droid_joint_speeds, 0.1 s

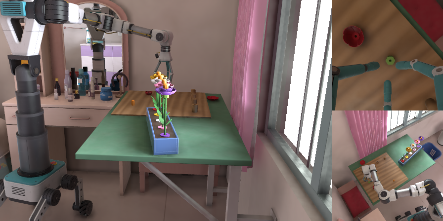R joints 84 6 102 87 95 78 147, 468 -633 856, -3 -1 -100, 47 -88 -1, 36, tips 0 -24 199, 21 12 199, -21 12 200. Torso joints 388. Base. Camera -1363 -1177 1253, 92 27 -28, 28 -96 2

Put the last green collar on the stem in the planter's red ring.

[0.00, 0.00, 0.00, 0.00, 0.00, 0.00, 0.00, 0.79, 0.000, 0.000, 0.000, 0.000, 0.000, 0.000, 0.000, 0.000, 0.000, 0.000, 0.000, 0.000, 0.00]
